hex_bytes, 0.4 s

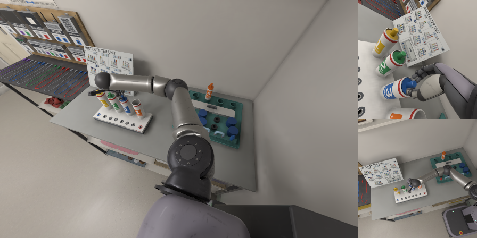R -327 478 499, 2 100 2, -20 -2 98, 24, tips 13 21 104, 20 57 105, 6 58 105, -8 34 55. Base. Head -71 54. Camera 671, 0 82 58, 100 0 0

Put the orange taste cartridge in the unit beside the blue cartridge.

6838276E980A7E6835A9580080080080080080080080C800800800800800800800800800
